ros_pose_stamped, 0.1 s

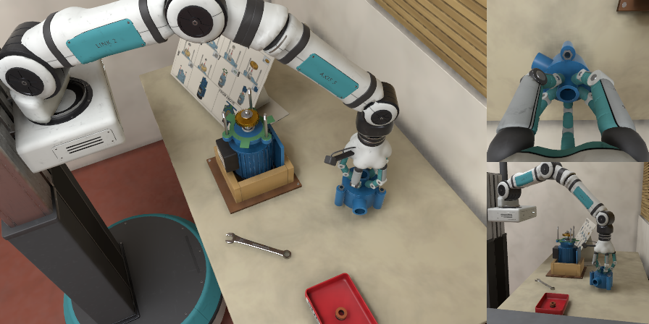R 669 -285 95, 0 0 -100, 81 59 0, 29, tips 0 -22 146, 21 -6 146, 13 18 146, -13 19 146, -21 -7 146. Base. Camera 230 -786 973, 17 60 -78, 93 -37 -8
pose: {position: {x: 0.6687, y: -0.2850, z: 0.0947}, orientation: {x: -0.455, y: -0.891, z: -0.001, w: 0.003}}
gripper: {position: 0.0290}
thumb: {thumb_x: 0.0000, thumb_y: -0.0218, thumb_z: 0.1462}
index: {index_x: 0.0209, index_y: -0.0057, index_z: 0.1465}
middle: {middle_x: 0.0132, middle_y: 0.0180, middle_z: 0.1460}
ring: {ring_x: -0.0134, ring_y: 0.0192, ring_z: 0.1460}
little: {little_x: -0.0211, little_y: -0.0071, little_z: 0.1461}
base: {forward: 0.0000, left: 0.0000, turn_left: 0.000}

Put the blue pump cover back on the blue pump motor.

pose: {position: {x: 0.6564, y: -0.2706, z: 0.1403}, orientation: {x: -0.457, y: -0.890, z: -0.001, w: 0.002}}
gripper: {position: 0.0143}
thumb: {thumb_x: 0.0000, thumb_y: 0.0031, thumb_z: 0.1303}
index: {index_x: -0.0136, index_y: 0.0042, index_z: 0.1209}
middle: {middle_x: -0.0066, middle_y: -0.0096, middle_z: 0.1225}
ring: {ring_x: 0.0066, ring_y: -0.0094, ring_z: 0.1217}
little: {little_x: 0.0127, little_y: 0.0040, little_z: 0.1211}
